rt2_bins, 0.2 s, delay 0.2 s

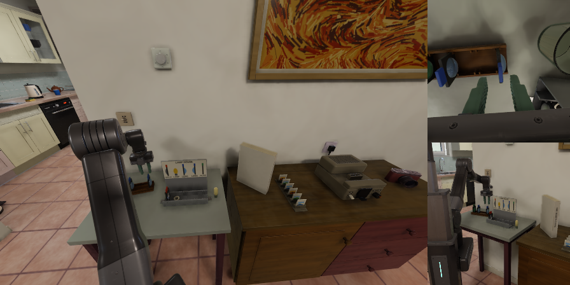R 649 -219 134, 0 0 -100, -45 -89 0, 32. Base. Camera -100 -63 679, 64 -60 -47, -68 -73 0

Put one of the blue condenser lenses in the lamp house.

0 128 128 124 128 128 128 181 128 128 128
